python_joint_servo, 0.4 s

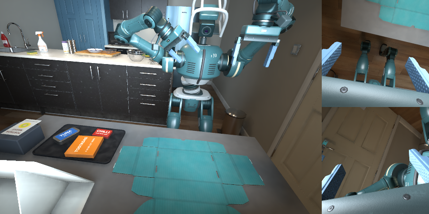R joints 136 54 -111 102 -20 72 -97, 379 -115 387, -14 75 -65, -67 -55 -50, 110. L joints 141 16 -122 68 -41 98 -139, 480 114 389, 0 0 -100, 0 -100 0, 110. Torso joints 338. Base. Camera 1087 -168 477, -89 -7 -46, -10 99 5
right.servo_j([2.382, 0.941, -1.943, 1.779, -0.352, 1.260, -1.698])
right.gripper.move(0.110)
left.servo_j([2.458, 0.283, -2.128, 1.191, -0.717, 1.706, -2.422])
left.gripper.move(0.110)
torso.move(0.338)
base.move(0.000, 0.000, 0.000)

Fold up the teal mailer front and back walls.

right.servo_j([2.075, 0.979, -1.815, 1.726, -0.011, 0.798, -1.257])
